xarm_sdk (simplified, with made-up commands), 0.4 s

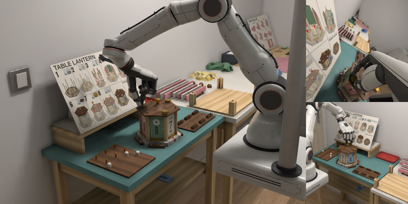R 609 47 170, -1 0 -100, -17 -98 0, 0, tips 8 51 177, 35 82 179, 10 63 98, -14 59 88, -31 58 79. Base. Camera -338 1160 720, 58 -73 -35, -79 -61 -3
arm.set_servo_cartesian([608.6, 47.1, 169.6, 180.0, 0.4, -10.0])
arm.set_gripper_position(0)
arm.move_thumb(8.5, 51.2, 176.8)
arm.move_index(35.0, 81.6, 178.6)
arm.move_middle(9.6, 63.2, 98.4)
arm.move_ring(-14.2, 59.2, 87.8)
arm.move_little(-31.0, 58.3, 79.5)
base.move(0.0, 0.0, 0.0)

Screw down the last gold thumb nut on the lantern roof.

arm.set_servo_cartesian([608.9, 47.4, 169.4, 180.0, 0.4, -10.0])
arm.move_thumb(24.0, 57.5, 173.9)
arm.move_index(25.3, 74.4, 174.8)
arm.move_middle(9.6, 63.1, 98.0)
arm.move_ring(-14.3, 59.2, 87.5)
arm.move_little(-30.0, 58.4, 78.6)
